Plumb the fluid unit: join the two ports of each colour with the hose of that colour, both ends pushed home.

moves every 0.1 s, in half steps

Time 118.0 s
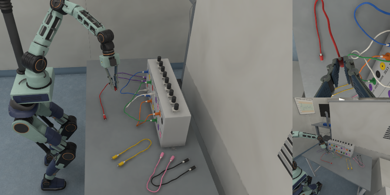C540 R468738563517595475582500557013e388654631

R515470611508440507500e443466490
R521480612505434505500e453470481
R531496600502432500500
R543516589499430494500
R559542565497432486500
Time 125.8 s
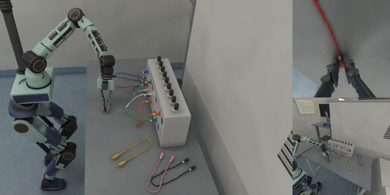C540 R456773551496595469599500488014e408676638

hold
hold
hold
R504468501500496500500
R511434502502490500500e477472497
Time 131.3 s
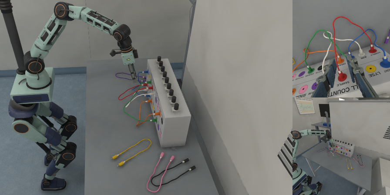C540 R494725565523597502493500600029e400651604

R471504616499514506500
R480506621499514504500
R485506624500514502500e464498554
R491508622500514500500
R496512619499514496500
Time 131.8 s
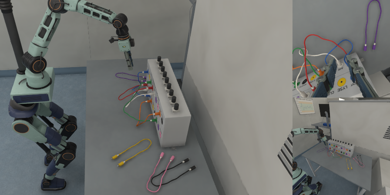C540 R489727598521598498507500600029e389648619

R510520616500514490500
R527530609498516482500
R558546582496516470500e490534568
R579558555494514460500e498544570
R577564525492512461500
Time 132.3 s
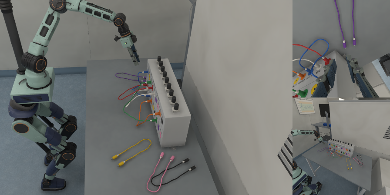C540 R498735622538592491520501598029e386656635

R561566510493508469500
R537564502496504480500
R518554498498502490500
R505530497
R502510498502500498500
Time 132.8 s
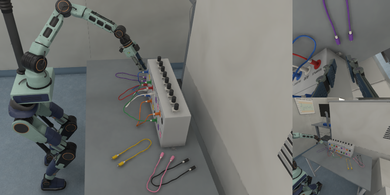C540 R509751625554583485526501597029e389664643

hold
R500500498
R500506500
R502530500
R504558499500500498500
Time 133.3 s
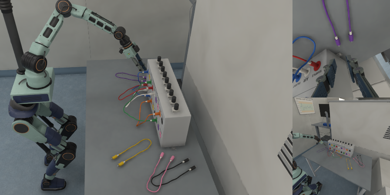C540 R510754624555582486526500597029e390664643

R502574498
R498572500
R500558500
R500546500
R500530498
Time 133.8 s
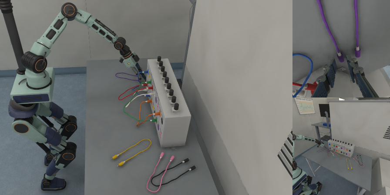C540 R510771624556582485526500597029e396670644

R498518500
hold
R500504500
R500504500500500502479
hold
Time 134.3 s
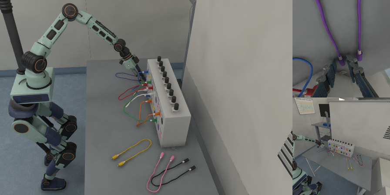C540 R510773624556582485526500597029e396670644

hold
hold
hold
hold
hold
